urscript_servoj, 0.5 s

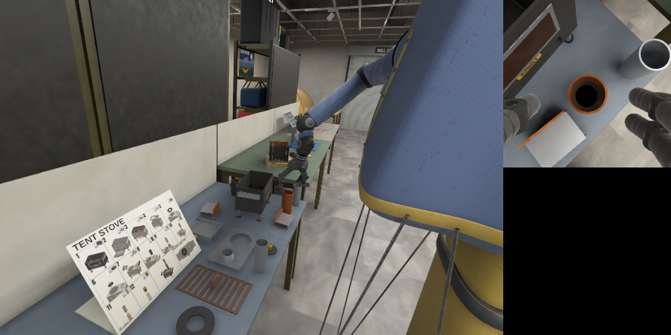R joints 86 78 -127 125 -53 -45 -96, 497 -549 198, 27 -26 -93, -70 -71 0, 93, tips 0 -62 177, 15 53 178, -15 53 178. Torso joints 897. Base. Camera 182 664 721, 39 -85 -34, -90 -43 5
servoj([1.5094, 1.3553, -2.2217, 2.1874, -0.9197, -0.7893, -1.6785])
rq_move(100)
set_thumb([0.000, -0.062, 0.177])
set_index([0.015, 0.053, 0.178])
set_middle([-0.015, 0.053, 0.178])
set_torso([0.897])
set_base([0.000, 0.000, 0.0000])

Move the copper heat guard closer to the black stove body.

servoj([1.5110, 1.3549, -2.2219, 2.1869, -0.9191, -0.7872, -1.6815])
rq_move(116)
set_thumb([0.000, -0.055, 0.177])
set_index([0.015, 0.051, 0.178])
set_middle([-0.015, 0.051, 0.178])
set_base([0.000, 0.000, 0.0002])
